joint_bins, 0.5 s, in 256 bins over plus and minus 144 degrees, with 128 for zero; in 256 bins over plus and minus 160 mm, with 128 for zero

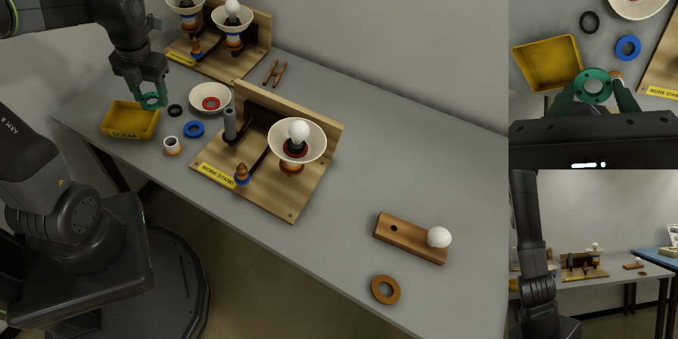R joints -59 7 107 0 66 2, 277 233 132, 1 0 -100, 84 -54 1, 57. Torso joints 294. Camera 320 -379 661, 20 53 -83, 95 -32 2

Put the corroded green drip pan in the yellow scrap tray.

114 132 131 128 120 136 114 128
